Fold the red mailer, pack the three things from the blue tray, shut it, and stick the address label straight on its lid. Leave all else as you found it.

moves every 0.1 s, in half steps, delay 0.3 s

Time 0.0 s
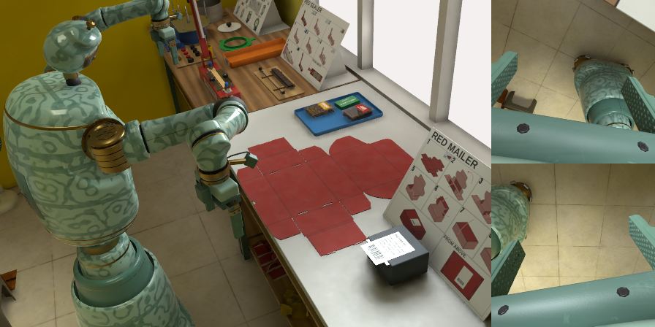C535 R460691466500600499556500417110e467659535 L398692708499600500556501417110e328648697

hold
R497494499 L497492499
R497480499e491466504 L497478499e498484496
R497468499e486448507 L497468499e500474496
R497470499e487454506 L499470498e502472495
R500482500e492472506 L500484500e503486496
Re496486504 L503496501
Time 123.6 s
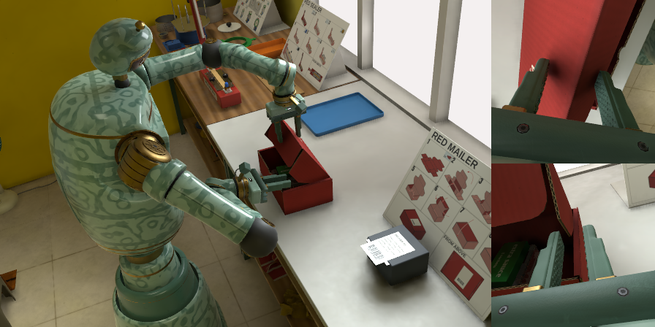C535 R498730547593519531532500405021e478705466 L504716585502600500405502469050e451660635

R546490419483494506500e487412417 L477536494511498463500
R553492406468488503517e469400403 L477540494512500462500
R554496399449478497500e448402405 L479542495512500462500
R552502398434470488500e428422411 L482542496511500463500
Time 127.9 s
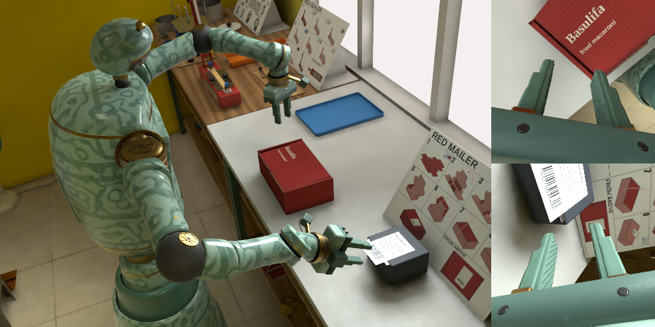C535 R540730470580553529550415518036e445665417 L501711610500600499438499422040e441652651

hold
hold
R497508508502500495500 L500500500
R497518517504502489500
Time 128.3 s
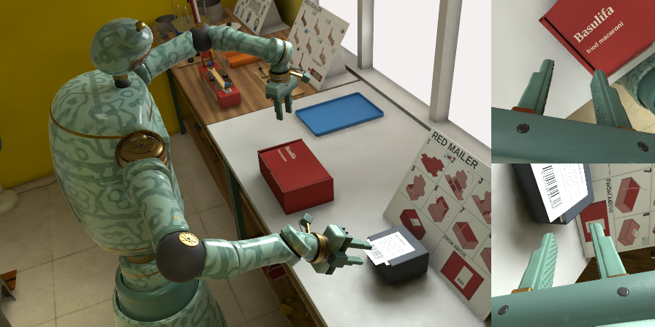C535 R540730470580553529550415518036e446665417 L502710611500600500439500421040e441652651

R498528528505502484500
R497534535505500479500
R498532537508498480500
R503526532508498485500
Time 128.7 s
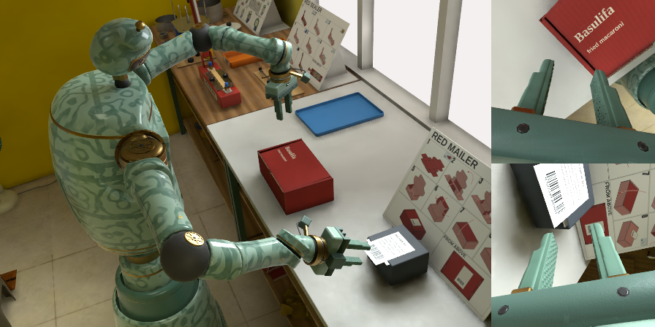C535 R539734474584546529544411515036e450666419 L502710611500600500439500421040e441652651

R511518521504500491500
R516512514
R521508510
R521506507
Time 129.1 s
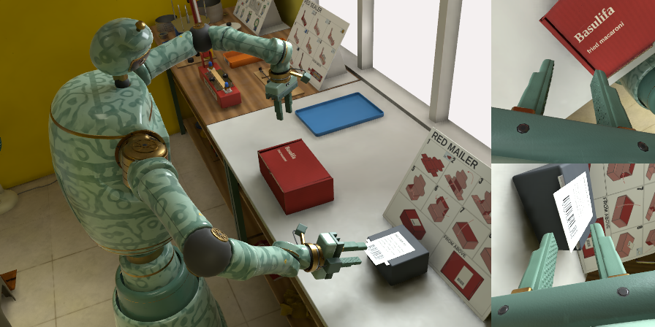C535 R540740480588535532533406512036e457669423 L502710611500600500439500421040e441652651

R516504505499500498500
R511502504
hold
R500500500
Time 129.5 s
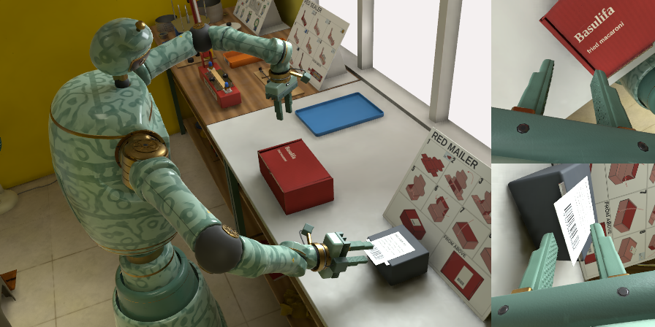C535 R545742482588534532532406511036e462671426 L502710611500600500439500421040e441652651

R499500498500500500464
hold
hold
hold
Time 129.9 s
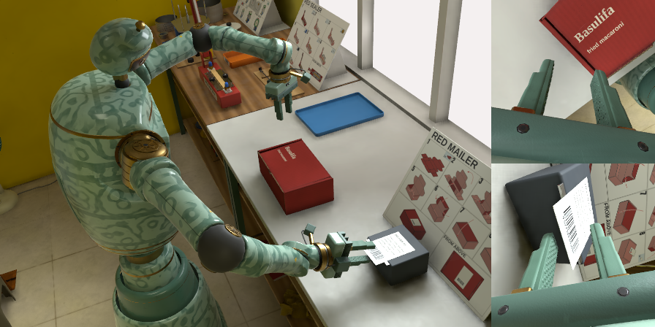C535 R546742482589534532532406511036e463672427 L502710611500600500439500421040e441652651

hold
hold
R493500499500500500500
R487494497502500495500
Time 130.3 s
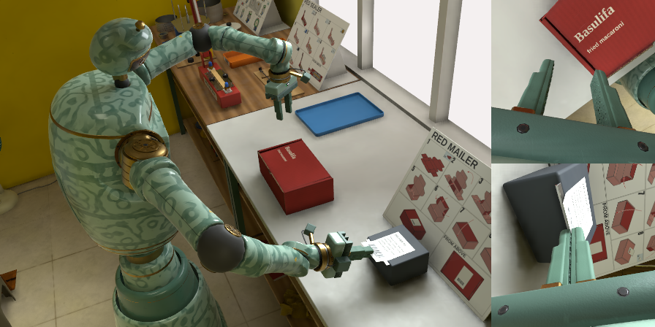C535 R546742482589533532531406511000e463672427 L502710611500600500439500421040e441652651

R479484495504500489500
R476472492504500487500
R471464492504500487500
R470458493504500489500
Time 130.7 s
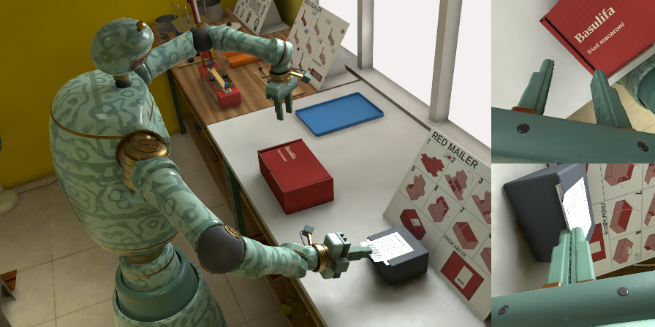C535 R544740482590529532527404510000e461672426 L502710611500600500439500421040e441652651

R468454503504498491500
R465456520503498492500
R463466550502496495500
R462476580503494496500
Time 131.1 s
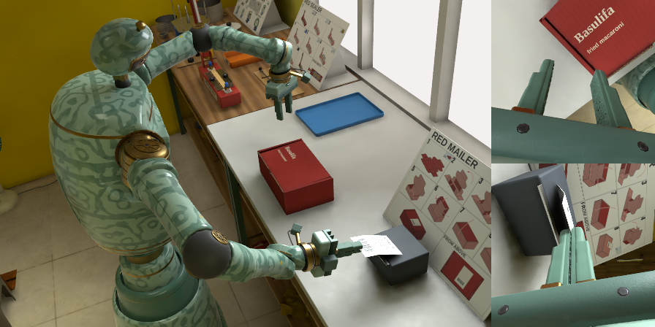C535 R537731481592520533519402506000e455670422 L502710611500600500439500421040e441652651

R464484601501494497500
R462488611499492498500e557520538
R461488614500492500500e564522548
R461486614502492499500e565530557
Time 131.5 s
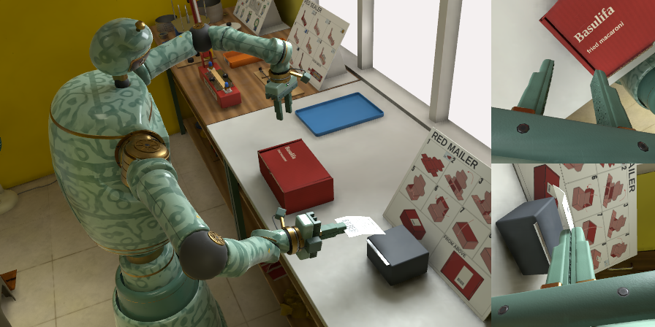C535 R530726493592517536516402506000e455670422 L502710611500600500439500421040e441652651

R459488615502492499500e565536566
R459488615500494500500e563540576
R461488614500494500500e557544583
R459488615500492500500e549546589
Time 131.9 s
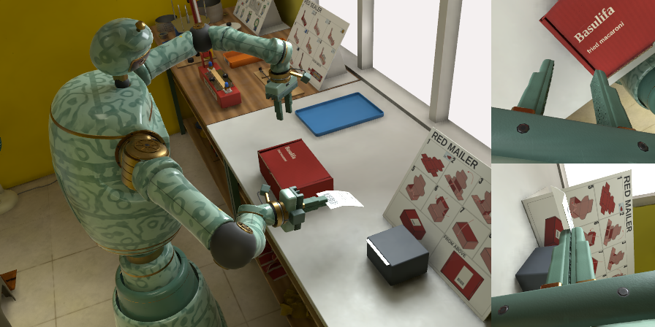C535 R521724519590517541516401507000e468675432 L502710611500600500439500421040e441652651

R461488614500492500500e541546596
R461488614500492500500e533546602
R459488615502492499500e526544605
R458488613502492499500e516540608
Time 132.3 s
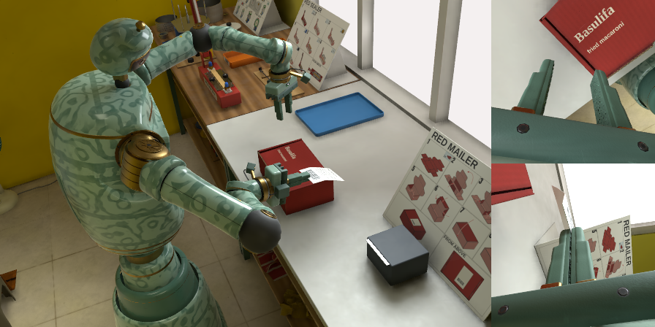C535 R511721547587518546516402508000e483687456 L502710611500600500439500421040e441652651

R461488609500494500500e508534606
R464488601500494500500e500526598
R469490581500494500500e498516577
R479494555
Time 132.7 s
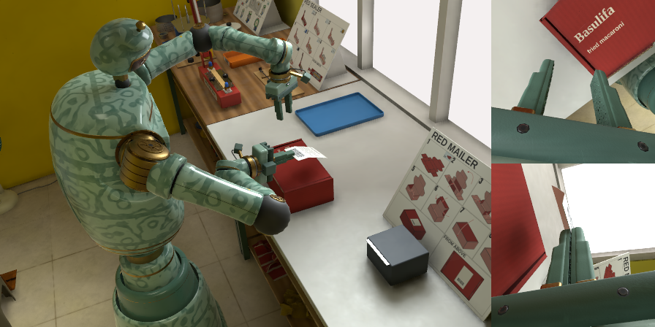C535 R502719572584517551515402509000e487697480 L502710611500600500439500421040e441652651

R489496528500498500500
hold
hold
hold
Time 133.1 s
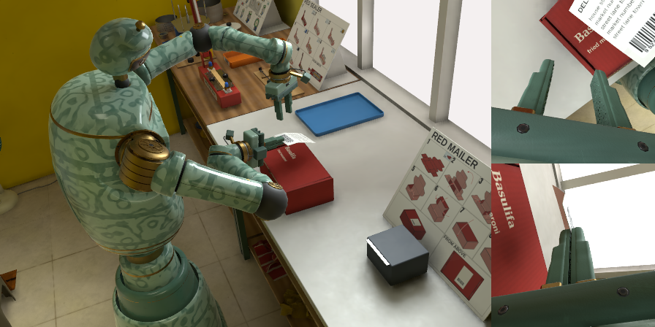C535 R497717585583518553515402509000e486700493 L502710611500600500439500421040e441652651

hold
hold
B499502495
B497510482
B495521465
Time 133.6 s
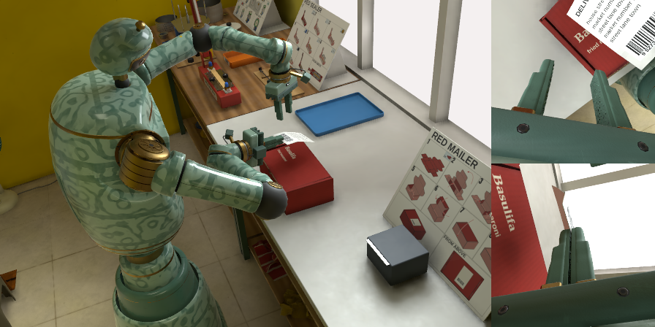C535 R497717585583518553515402509000e486700493 L502710611500600500439500421040e441652651

B494530451
B493534443
B493533443
B493528452
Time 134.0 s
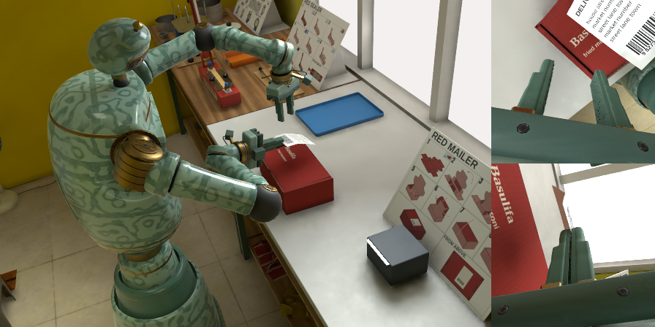C535 R497717582587517547515402508000e476699490 L504710607500600500433500426040e447652651

B495520466
B498510484
hold
hold
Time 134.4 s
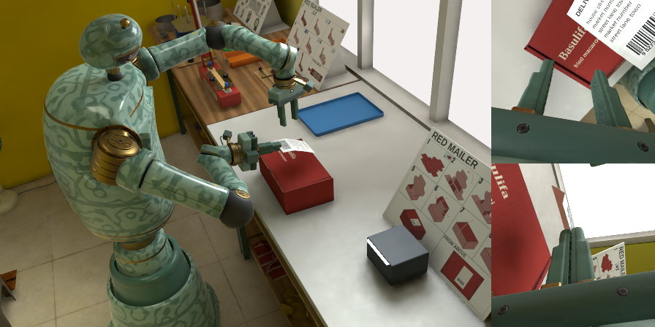C535 R495717575593517532516402506000e462700488 L505710599500600500422500438040e456652651

hold
hold
hold
hold
